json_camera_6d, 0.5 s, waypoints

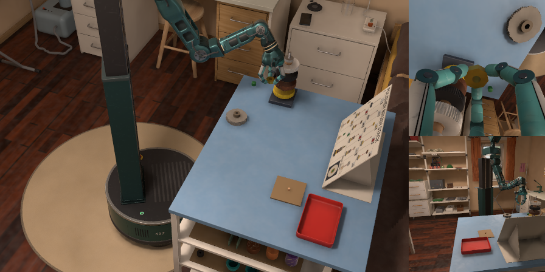R 287 -247 2179, 0 71 70, -83 -40 40, 30, tips 0 -24 152, 20 12 152, -20 12 152. Base. Camera 1545, 1 -71 -70
{"arm": {"position": [0.287, -0.247, 2.179], "rotation": [-0.561, 0.580, -0.591, -0.828, -0.397, 0.396], "gripper": 0.030, "thumb": [0.000, -0.024, 0.152], "index": [0.020, 0.012, 0.152], "middle": [-0.020, 0.012, 0.152]}, "base": [0.000, 0.000, 0.000]}

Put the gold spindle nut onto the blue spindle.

{"arm": {"position": [0.315, -0.344, 2.124], "rotation": [-0.300, 0.671, -0.678, -0.954, -0.222, 0.202], "gripper": 0.015, "thumb": [0.000, -0.007, 0.144], "index": [-0.001, 0.000, 0.140], "middle": [0.001, -0.001, 0.140]}, "base": [0.000, 0.000, 0.000]}
